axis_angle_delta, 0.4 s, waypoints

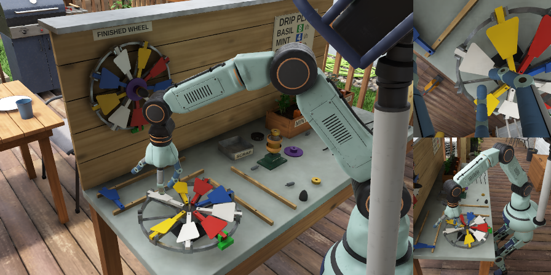R 495 205 971, 2 1 -100, -100 -8 -2, 84, tips 0 -108 131, 18 10 147, -18 10 147. Base. Camera -96 822 1607, 50 -71 -49, -82 -58 0

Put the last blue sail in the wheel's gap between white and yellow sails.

position: 10.4 3.5 -2.3; rotation: -0.07 -0.38 -0.92 13.2; gripper: 8.4; thumb: 0.0 0.1 0.0; index: 0.1 0.0 0.0; middle: 0.0 0.1 -0.1
base: 0.0 0.0 0.0
